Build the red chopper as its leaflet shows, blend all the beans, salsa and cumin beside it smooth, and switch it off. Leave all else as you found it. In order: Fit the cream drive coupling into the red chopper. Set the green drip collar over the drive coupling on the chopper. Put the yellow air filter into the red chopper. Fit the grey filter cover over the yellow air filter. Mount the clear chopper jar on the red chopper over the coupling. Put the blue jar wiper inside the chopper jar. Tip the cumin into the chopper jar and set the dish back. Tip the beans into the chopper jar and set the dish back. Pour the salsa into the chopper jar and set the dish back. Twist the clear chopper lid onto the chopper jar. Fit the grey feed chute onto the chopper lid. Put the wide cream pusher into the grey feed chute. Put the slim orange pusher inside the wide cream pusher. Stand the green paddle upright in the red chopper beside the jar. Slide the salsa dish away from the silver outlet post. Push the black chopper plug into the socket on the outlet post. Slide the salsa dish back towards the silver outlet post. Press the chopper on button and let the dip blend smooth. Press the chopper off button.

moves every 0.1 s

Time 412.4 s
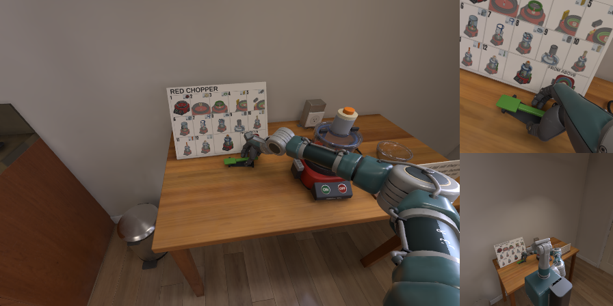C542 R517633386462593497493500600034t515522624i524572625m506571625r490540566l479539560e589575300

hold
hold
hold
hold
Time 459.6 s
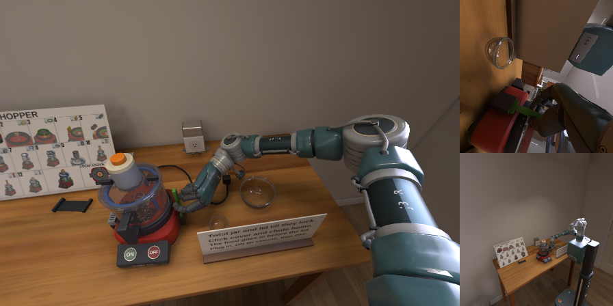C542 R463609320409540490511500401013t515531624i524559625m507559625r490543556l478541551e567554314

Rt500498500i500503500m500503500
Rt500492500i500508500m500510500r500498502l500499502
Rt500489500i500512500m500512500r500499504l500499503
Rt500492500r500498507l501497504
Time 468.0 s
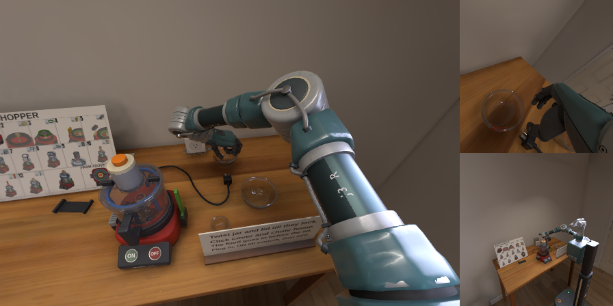C541 R500612377516599506594483531036t514521624i524572625m506572626r490540566l478539559e530537321

B532530502
B533531502
B525523501
B512511500
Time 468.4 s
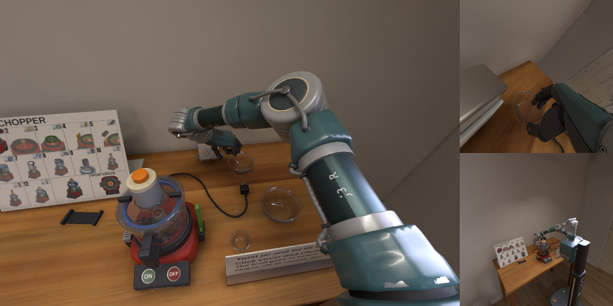C542 R497613372517598505594483530036t514521624i524572625m506572626r490540566l478539559e527537314

hold
hold
hold
hold
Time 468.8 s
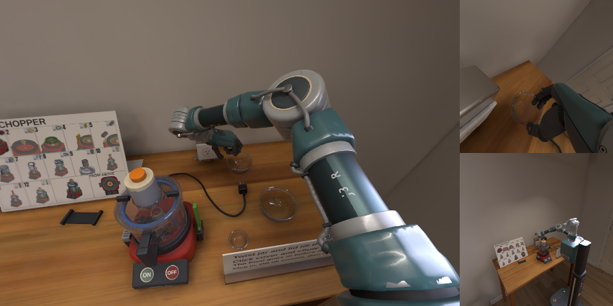C542 R498612374516599506593483532036t514521624i524572625m506572626r490540566l478539559e527536319

hold
hold
hold
hold
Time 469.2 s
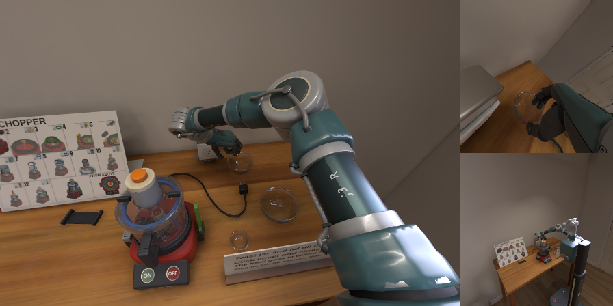C542 R501613374516599505594483531036t514521624i524572625m506572626r490540566l478539559e531537318

hold
hold
hold
hold
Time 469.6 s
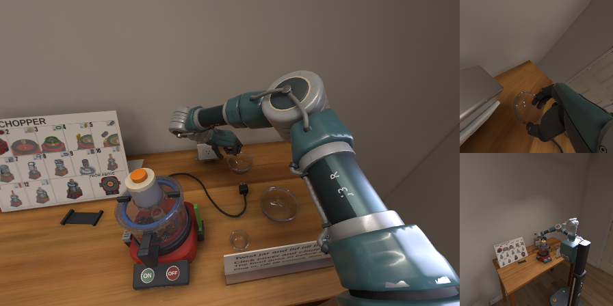C542 R501613374516599505594483531036t514521624i524572625m506572626r490540566l478539559e531537318

hold
hold
hold
hold
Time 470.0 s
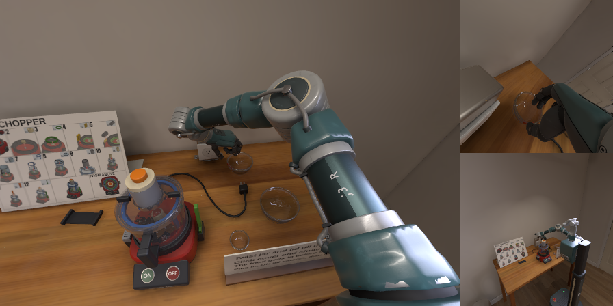C542 R501613374516599505594483531036t514521624i524572625m506572626r490540566l478539559e531537318

hold
hold
hold
hold
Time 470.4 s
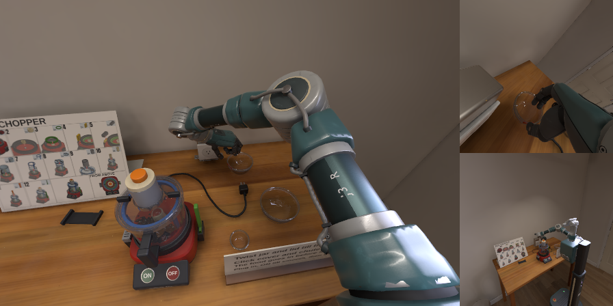C542 R501613374516599505594483531036t514521624i524572625m506572626r490540566l478539559e531537318

hold
hold
hold
hold
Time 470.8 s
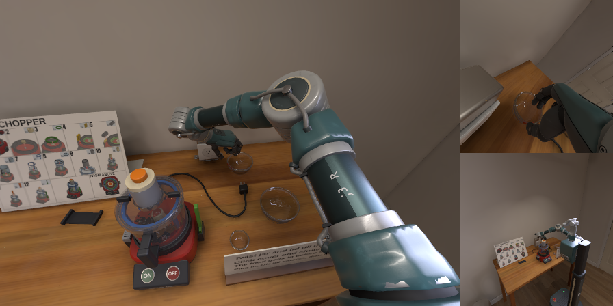C542 R501613374516599505594483531036t514521624i524572625m506572626r490540566l478539559e531537318

hold
hold
hold
hold
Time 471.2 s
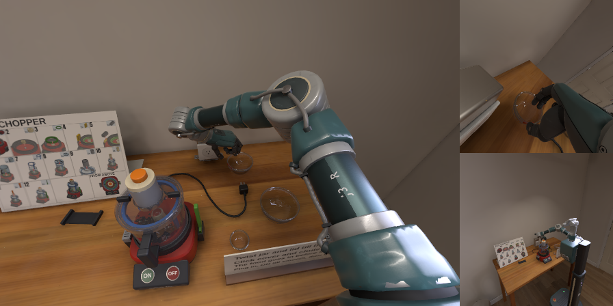C542 R501613374516599505594483531036t514521624i524572625m506572626r490540566l478539559e531537318

hold
hold
hold
hold
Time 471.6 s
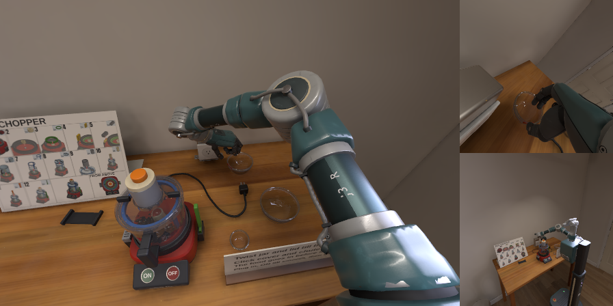C542 R501613374516599505594483531036t514521624i524572625m506572626r490540566l478539559e531537318

hold
hold
hold
hold
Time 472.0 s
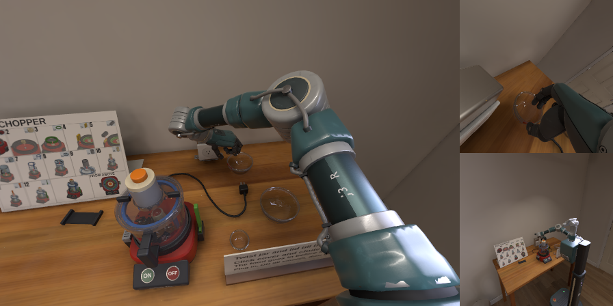C542 R501613374516599505594483531036t514521624i524572625m506572626r490540566l478539559e531537318

hold
hold
hold
hold
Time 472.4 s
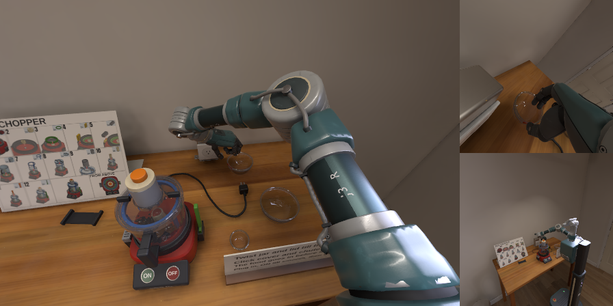C542 R501613374516599505594483531036t514521624i524572625m506572626r490540566l478539559e531537318

hold
hold
hold
hold
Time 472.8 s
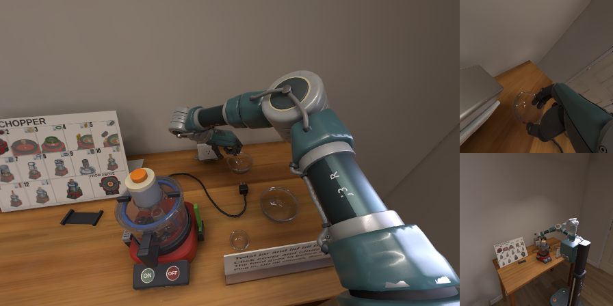C542 R501613374516599505594483531036t514521624i524572625m506572626r490540566l478539559e531537318

hold
hold
hold
hold
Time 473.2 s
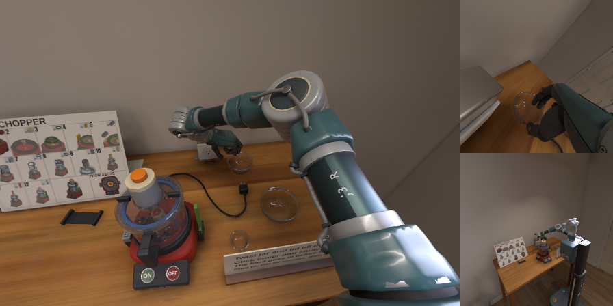C542 R501613374516599505594483531036t514521624i524572625m506572626r490540566l478539559e531537318

hold
hold
hold
hold
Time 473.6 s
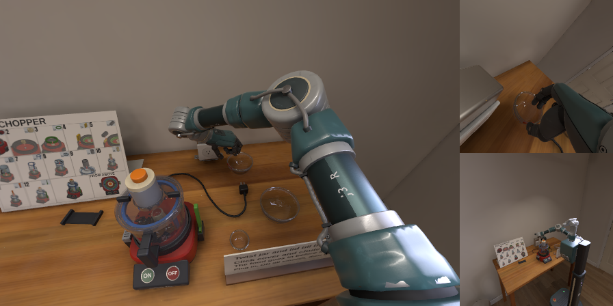C542 R501613374516599505594483531036t514521624i524572625m506572626r490540566l478539559e531537318

hold
hold
hold
hold
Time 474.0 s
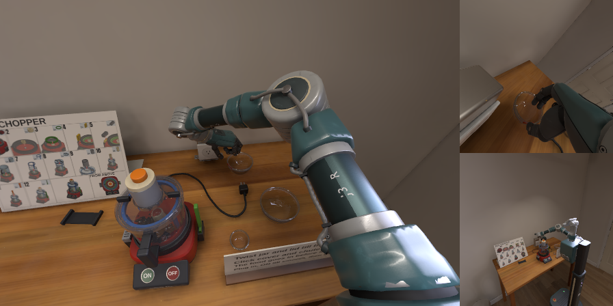C542 R501613374516599505594483531036t514521624i524572625m506572626r490540566l478539559e531537318

hold
hold
hold
hold
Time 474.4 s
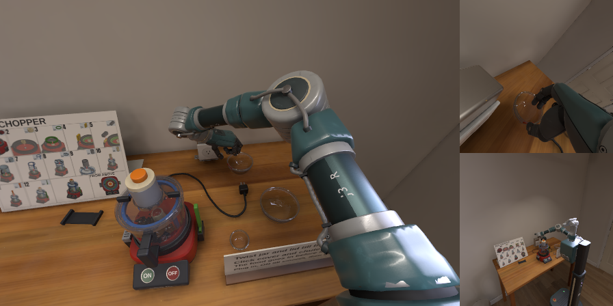C542 R501613374516599505594483531036t514521624i524572625m506572626r490540566l478539559e531537318

R499503498
R500506498
R500512498
R500516498e500515503
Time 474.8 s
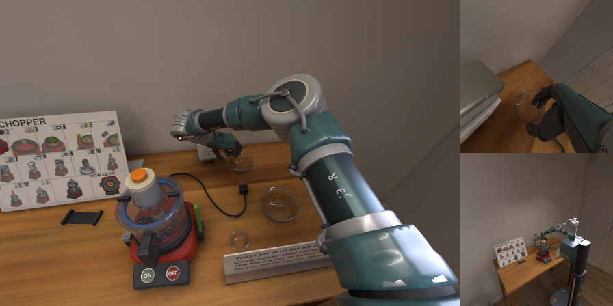C542 R501616374516599505594483531036t514521624i524572625m506572626r490540566l478539559e531538318

R500519497e502522505
R500519498
R500518498
R499515498
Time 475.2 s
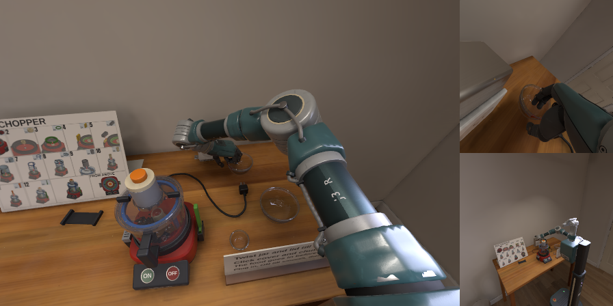C542 R502624373516599505594483531036t514521624i524572625m506572626r490540566l478539559e531545320

R499510498
R500506498
hold
hold
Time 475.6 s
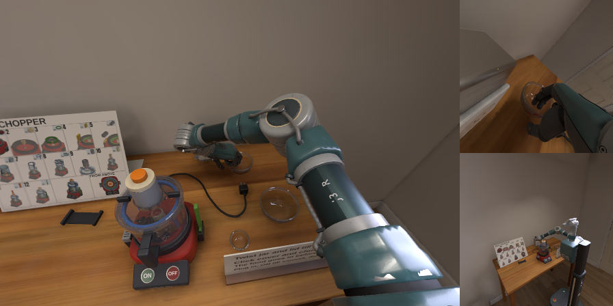C542 R502626373516599505594483531036t514521624i524572625m506572626r490540566l478539559e531547320

R499500499
hold
hold
hold
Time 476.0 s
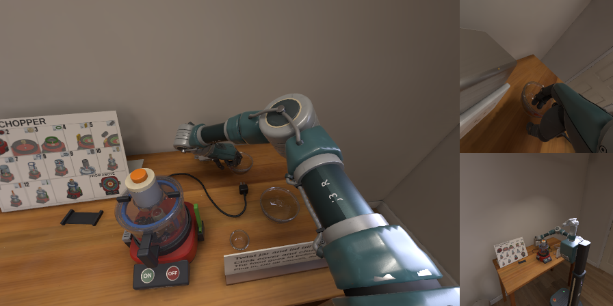C542 R502627373516599505594483531036t514521624i524572625m506572626r490540566l478539559e531547320

hold
hold
R500499499
hold
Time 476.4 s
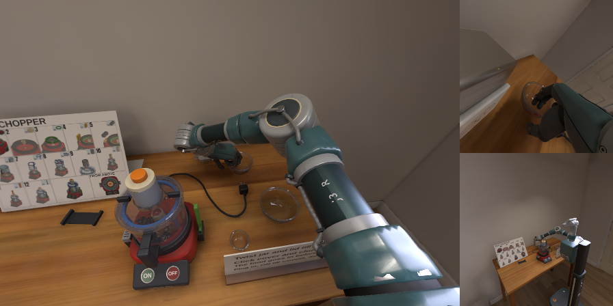C542 R502627373516599505594483531036t514521624i524572625m506572626r490540566l478539559e531547320

hold
R499499499
hold
Rt501505500i500495500m500494500
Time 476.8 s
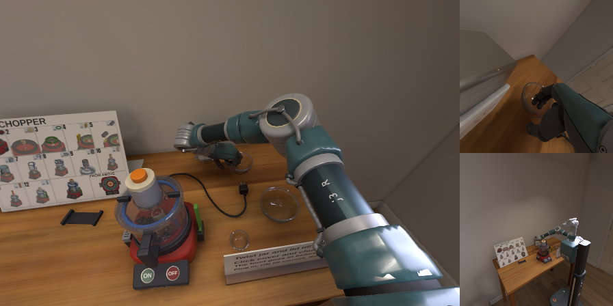C542 R502626373516599505594483531036t514521624i524572625m506572626r490540566l478539559e531547320

hold
Ri500495500m500494500
Rt500503500i500495500m500494499
Rt500503500i500495500m500494500
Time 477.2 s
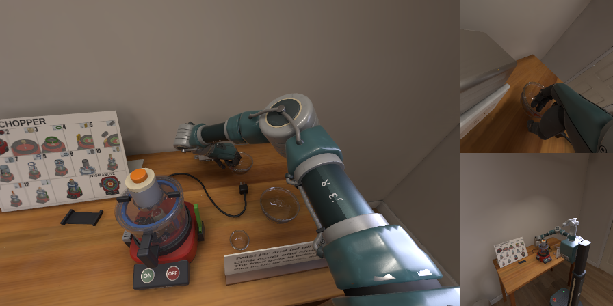C542 R502626373516599505594483531023t515526624i524565625m506564625r490540566l478539559e531547320

Rt500503500i500495500m500495500
Rt500504500i500495500m500495500
Rt500504500i500495500m500495500
Rt500504500i500495500m500495500
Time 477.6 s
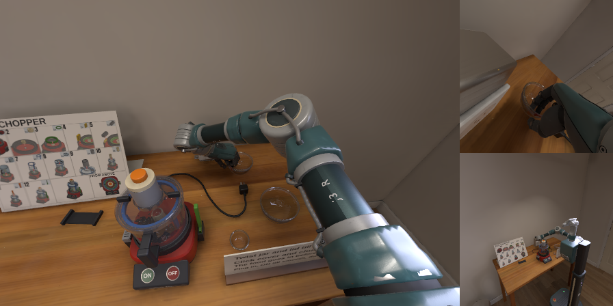C542 R502626373516599505594483531012t515531624i524559625m506557626r490540566l478539559e531547320

Rt500504500i500495500m500495500
Rt500504500i500495500m500500499
Rt500504500i500494500
Rt499504500i500494500m500502500
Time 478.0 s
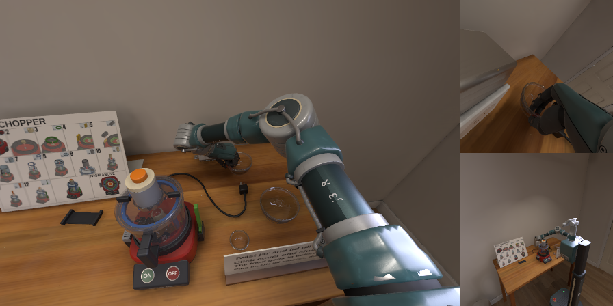C542 R502626373516599505594483531005t516535624i525554626m506556625r490540566l478539559e531547320

Rt499504500i499500499
Rt500506498i498495498m500498499
Rt502519493i497489496m500490496r500501498l501500498
Rt504530486i496482493m499485493r500500497
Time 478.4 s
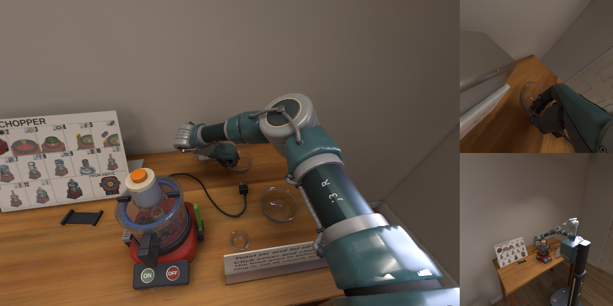C542 R502626373516599505594483531000t515538624i524552626m506554624r490540565l479539558e531547320

Rt505533483i495480491m499485492l501501497
Ri494481491r500500497
Rr500500497l501500498
Rt505531485i496482492m502488493l500500498
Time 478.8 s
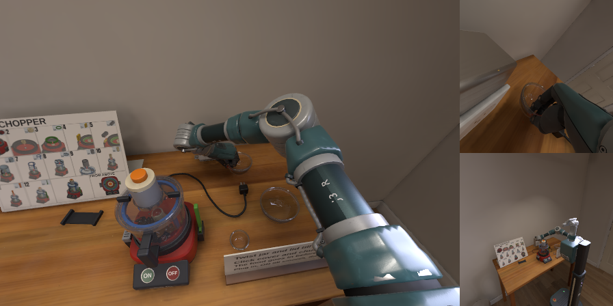C542 R502626373516599506594483531000t514538624i523551626m503553624r490540561l479540556e531547320

Rt504524490i497486494m502491495r500500497l500500498
Rt504526489i496485494m501490495l500500498
R500500499t504524490r500501497l500501498
R504497500t504526489m499489495l500501498
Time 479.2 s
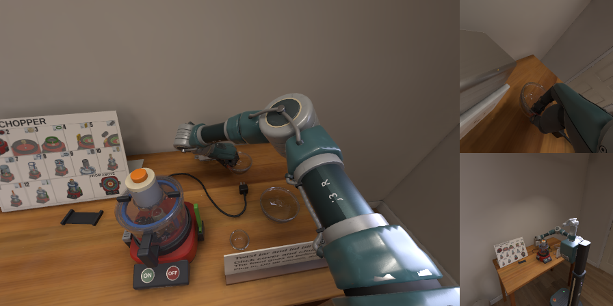C542 R502626373516599505594483531000t514538624i520551626m506553624r490541558l478540553e531547320

R510495502t505528488i498483493m499488494r500501498l500501498
R518495504r500501498
R525497506l500501499e521501502
R528498507t503529488i493487494r500501499e525505502
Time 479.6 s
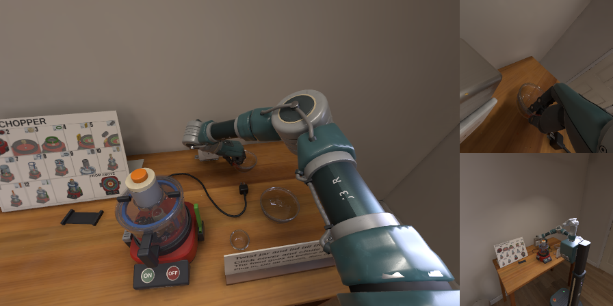C542 R510625376516599505594483531000t515535625i527548625m504552625r490542556l478542551e537546320

R529499508t503529488i493489495m502489494r500502499e525505501
R528500507e521504501
R526500507e518501500
R520502504i496486494
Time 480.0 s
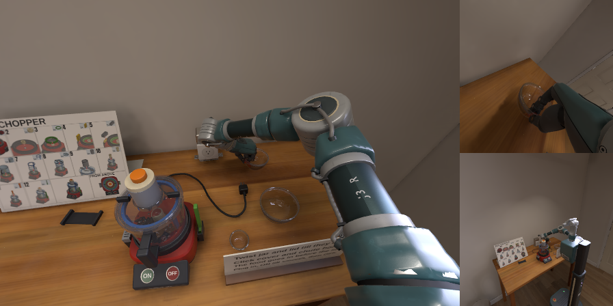C542 R521625379516599505594483531000t515537625i523550626m509552624r490543556l478542551e546547320

R514503503
R506503501
hold
hold
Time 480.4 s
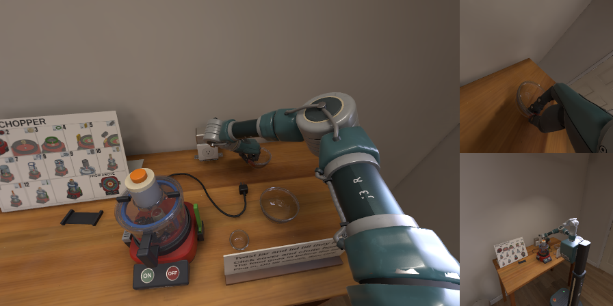C542 R519627380516599505593483532000t516536625i527548625m509552624r490543556l478542551e544547321

Rm496489495
hold
Rt502520492i495494497m498495497r499499502l501499501
Rt501501498i499509501m501509500r499499504l501498505
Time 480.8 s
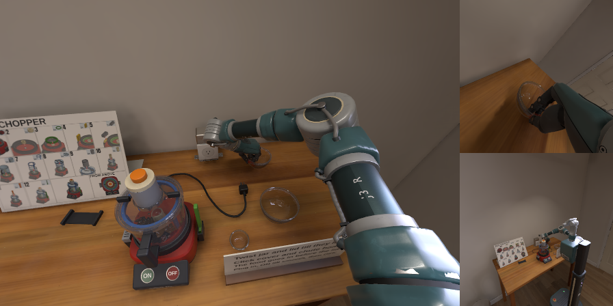C542 R519627380516599506593483532000t514536625i525549625m506553625r490543557l478541552e544547321

Rt501486499i499523501m501520500r500497507
Rt500482500i501523500m500521500r500499505
Rt500482500i500520499
Rt500492500i499509499m500505500r500500502l500500502
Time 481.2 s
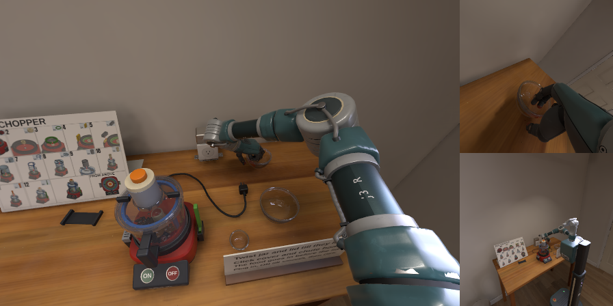C542 R523626379516599505594483531040t515519624i525574625m506575625r490541562l479540556e548547320

Rt500498500i498503500r500500502
Ri499500500r500500502
Rr500500502l500500502
hold
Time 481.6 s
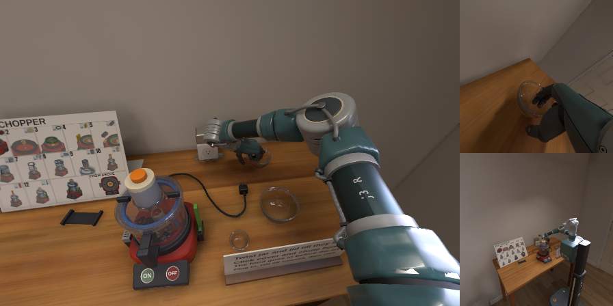C542 R523626379516599505594483531041t515519624i524575625m506574625r490541565l478540559e548547320

hold
Rr500499501l501499501
hold
hold
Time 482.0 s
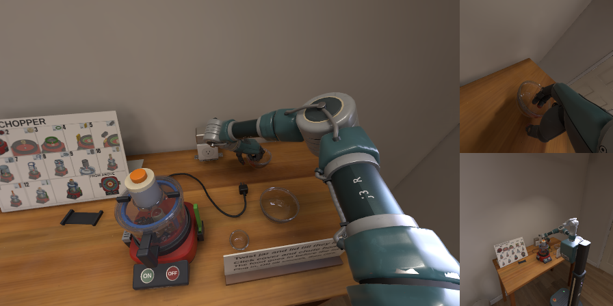C542 R523626379516599505594483531041t515519624i524575625m506574625r490540566l479539560e548547320

hold
hold
hold
hold
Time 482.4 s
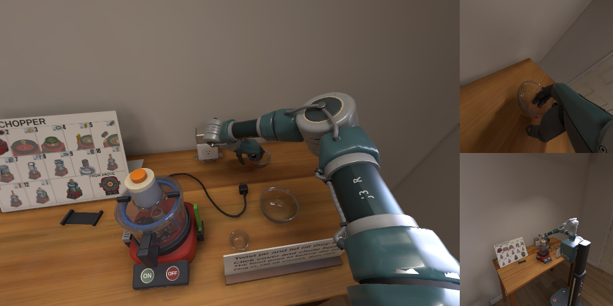C542 R523626379516599505594483531041t515519624i524575625m506574625r490540566l479539560e548547320

hold
hold
hold
hold
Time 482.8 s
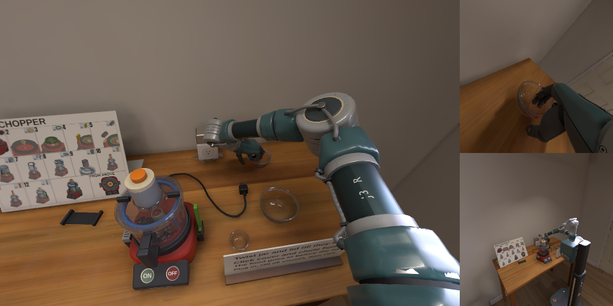C542 R523626379516599505594483531041t515519624i524575625m506574625r490540566l479539560e548547320

hold
hold
hold
hold
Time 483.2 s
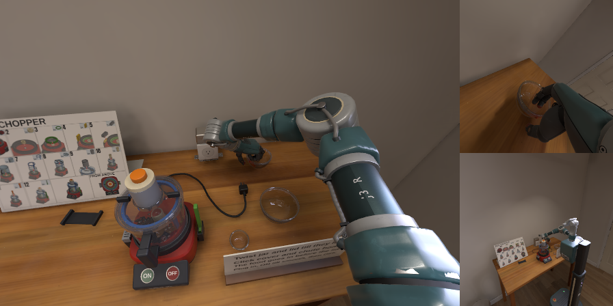C542 R523626379516599505594483531041t515519624i524575625m506574625r490540566l479539560e548547320

hold
hold
hold
hold
